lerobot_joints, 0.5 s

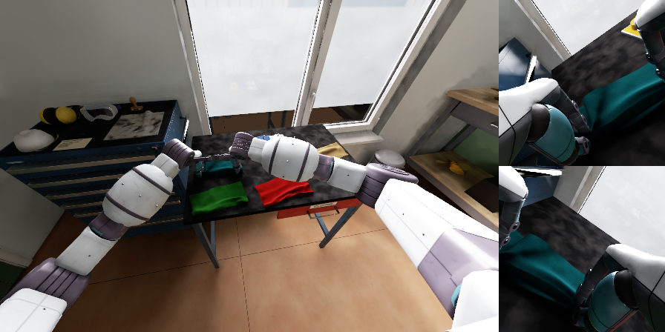R joints 82 32 -72 97 30 -74 64, 792 -52 827, 0 0 -100, 100 1 0, 3, tips 22 41 152, 30 64 155, 6 65 154. L joints 63 30 -44 99 23 -79 43, 790 132 825, 0 1 -100, -100 0 0, 5, tips 21 -48 152, 30 -69 154, 6 -77 153. Torso joints 465. Base. Head -10 45. Camera 204 -14 1426, 70 -12 -71, -17 -99 0
{"right_j1.pos": 81.9, "right_j2.pos": 32.5, "right_j3.pos": -72.2, "right_j4.pos": 97.1, "right_j5.pos": 30.2, "right_j6.pos": -73.9, "right_j7.pos": 63.6, "right_grip.pos": 3, "right_thumb_x.pos": 21.6, "right_thumb_y.pos": 40.7, "right_thumb_z.pos": 151.9, "right_index_x.pos": 29.9, "right_index_y.pos": 63.7, "right_index_z.pos": 154.5, "right_middle_x.pos": 6.0, "right_middle_y.pos": 64.7, "right_middle_z.pos": 153.8, "left_j1.pos": 62.6, "left_j2.pos": 30.4, "left_j3.pos": -43.6, "left_j4.pos": 99.3, "left_j5.pos": 22.5, "left_j6.pos": -79.2, "left_j7.pos": 42.8, "left_grip.pos": 4, "left_thumb_x.pos": 21.2, "left_thumb_y.pos": -47.9, "left_thumb_z.pos": 152.2, "left_index_x.pos": 29.8, "left_index_y.pos": -68.7, "left_index_z.pos": 154.2, "left_middle_x.pos": 6.0, "left_middle_y.pos": -77.3, "left_middle_z.pos": 153.2, "t1.pos": 464.6, "forward.pos": 0.0, "left.pos": 0.0, "turn_left.pos": 0.0, "pan.pos": -9.9, "tilt.pos": 45.1}

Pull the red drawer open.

{"right_j1.pos": 81.6, "right_j2.pos": 32.9, "right_j3.pos": -72.1, "right_j4.pos": 98.3, "right_j5.pos": 29.9, "right_j6.pos": -74.5, "right_j7.pos": 64.1, "right_grip.pos": 30, "right_thumb_x.pos": 21.5, "right_thumb_y.pos": 29.4, "right_thumb_z.pos": 153.2, "right_index_x.pos": 29.7, "right_index_y.pos": 85.9, "right_index_z.pos": 154.4, "right_middle_x.pos": 6.0, "right_middle_y.pos": 86.0, "right_middle_z.pos": 154.6, "left_j1.pos": 62.2, "left_j2.pos": 30.8, "left_j3.pos": -43.6, "left_j4.pos": 100.4, "left_j5.pos": 22.5, "left_j6.pos": -79.6, "left_j7.pos": 43.2, "left_grip.pos": 31, "left_thumb_x.pos": 21.2, "left_thumb_y.pos": -29.1, "left_thumb_z.pos": 153.3, "left_index_x.pos": 29.8, "left_index_y.pos": -86.8, "left_index_z.pos": 154.8, "left_middle_x.pos": 6.0, "left_middle_y.pos": -85.3, "left_middle_z.pos": 154.7, "t1.pos": 464.5, "forward.pos": 0.1, "left.pos": 0.0, "turn_left.pos": 0.0, "pan.pos": -9.8, "tilt.pos": 45.0}
